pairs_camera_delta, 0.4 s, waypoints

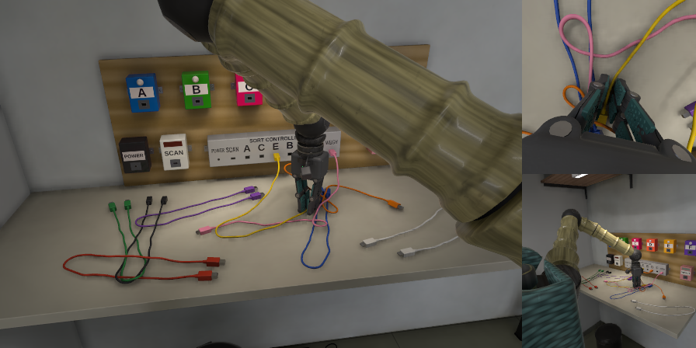R 124 78 985, 3 89 45, -86 -21 47, 13. Base. Camera 527, -3 -90 -44

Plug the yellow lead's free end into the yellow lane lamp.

position x=+1 y=+0 z=+0 grip=-13 | base forward=+0 left=+0 turn_left=+0.0
